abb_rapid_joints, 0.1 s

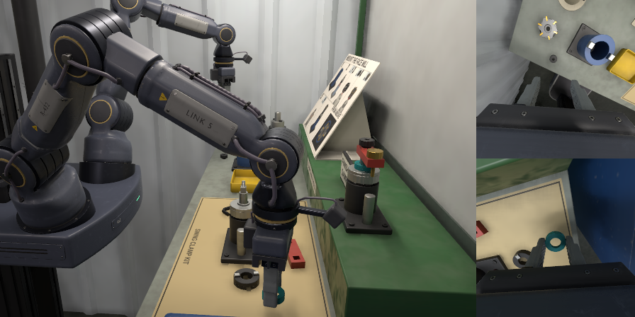R joints 15 42 -5 70 -18 63 -2, 552 -393 53, 0 0 -100, -15 -99 1, 35. L joints -4 7 -28 93 -16 74 2, 382 417 207, 0 0 -100, 38 -92 0, 53. Torso joints 531. Base. Camera 541 -916 442, -8 95 -31, 100 8 0
T_ROB_R: MoveAbsJ [14.5,41.7,-5.0,70.4,-18.1,62.7,-1.6], vmax, fine, tool0;
T_ROB_R: g_MoveTo 34.9;
T_ROB_L: MoveAbsJ [-3.8,6.5,-27.8,92.9,-15.7,73.6,2.1], vmax, fine, tool0;
T_ROB_L: g_MoveTo 52.9;
Set_torso [531.4];
Set_base [0.0,0.0,0.0];

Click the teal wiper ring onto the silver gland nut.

T_ROB_R: MoveAbsJ [12.8,37.7,-3.1,70.9,-19.2,67.2,0.6], vmax, fine, tool0;
T_ROB_R: g_MoveTo 0.2;
T_ROB_L: MoveAbsJ [-3.8,6.5,-27.8,92.8,-15.7,73.7,2.2], vmax, fine, tool0;
